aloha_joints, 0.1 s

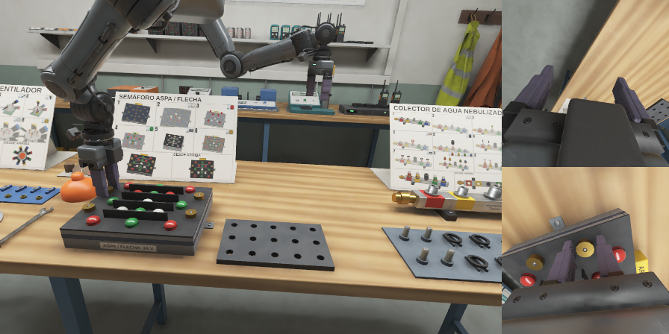R joints -44 53 -92 101 58 -32 81, -250 -274 69, 0 0 -100, 49 87 0, 34. L joints 24 -11 -39 89 16 -115 26, 461 -50 271, 0 0 -100, 0 -100 0, 94. Torso joints 689. Base. Camera -104 -979 399, 30 88 -38, 95 -30 4
[0.413, -0.196, -0.679, 1.548, 0.273, -2.003, 0.445, 1.00, -0.770, 0.921, -1.612, 1.762, 1.011, -0.554, 1.416, 0.36, 0.689, 0.000, 0.000, 0.000]

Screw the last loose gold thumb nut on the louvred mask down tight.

[0.413, -0.196, -0.678, 1.548, 0.273, -2.003, 0.445, 1.00, -0.717, 0.922, -1.685, 1.761, 1.034, -0.575, 0.978, 0.36, 0.689, 0.000, 0.000, 0.000]
